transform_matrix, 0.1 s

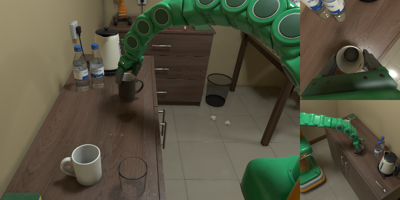R 534 612 108, 24 24 -94, 71 -71 0, 78. Camera -396 547 605, 84 -4 -55, -2 -100 4
matrix: 0.665 0.708 0.239 0.534 0.666 -0.707 0.240 0.612 0.338 0.000 -0.941 0.108; gripper: 0.078

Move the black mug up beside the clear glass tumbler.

matrix: 0.664 0.708 0.239 0.520 0.666 -0.706 0.240 0.610 0.339 0.000 -0.941 0.109; gripper: 0.068
